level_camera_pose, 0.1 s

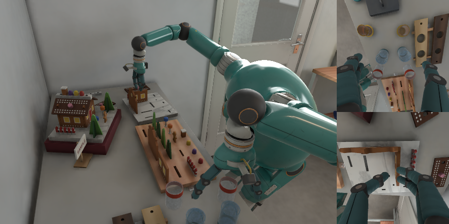R -140 549 1189, -2 100 3, -47 -4 88, 16, tips 0 -17 145, 12 16 147, -12 16 147. L 152 458 404, -1 100 0, -100 -1 -10, 126, tips 0 75 145, 12 -74 147, -12 -74 147. Base. Camera 652, 1 51 86, 100 -3 0
R465637547498600503453496588016t500500500i500500500m500500500 L538615351499600500400499490126t500500500i500500500m500500500 B500500500

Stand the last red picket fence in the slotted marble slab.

R470634536498600503442497581016
